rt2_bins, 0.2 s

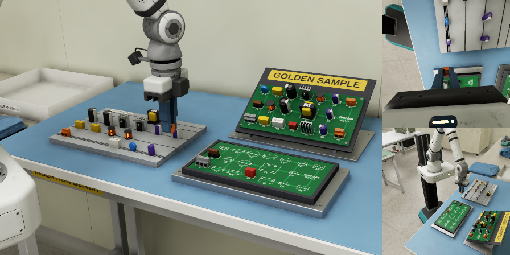R 508 7 108, -1 1 -100, 91 41 -1, 13. Base. Camera -53 -915 553, 51 77 -39, 82 -57 -5

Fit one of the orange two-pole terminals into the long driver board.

0 142 91 129 128 128 128 255 128 128 128
